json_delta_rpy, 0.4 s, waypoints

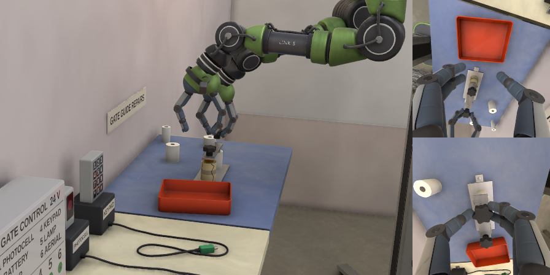R 464 -43 118, 0 0 -100, -100 3 0, 24, tips 0 -21 144, 12 19 145, -12 21 146. L 468 191 189, 0 0 -100, 99 15 0, 55, tips 0 36 145, 12 -35 147, -12 -35 147. Base. Camera 161 1812 633, 17 -95 -27, -98 -19 4

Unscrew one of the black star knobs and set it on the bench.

{"right": {"position": {"x": -18.1, "y": -33.0, "z": 2.6}, "grip": 0.07, "thumb": {"thumb_x": 0.0, "thumb_y": 30.0, "thumb_z": -15.0}, "index": {"index_x": 0.0, "index_y": -21.9, "index_z": -9.8}, "middle": {"middle_x": 0.0, "middle_y": -25.9, "middle_z": -11.0}}, "left": {"position": {"x": -1.8, "y": -107.7, "z": -40.5}, "rotation": {"roll": -0.3, "pitch": -0.1, "yaw": -17.2}, "grip": 0.44, "thumb": {"thumb_x": 0.0, "thumb_y": 0.3, "thumb_z": 0.0}, "index": {"index_x": 0.0, "index_y": -0.3, "index_z": 0.9}, "middle": {"middle_x": 0.0, "middle_y": -0.3, "middle_z": 0.8}}}
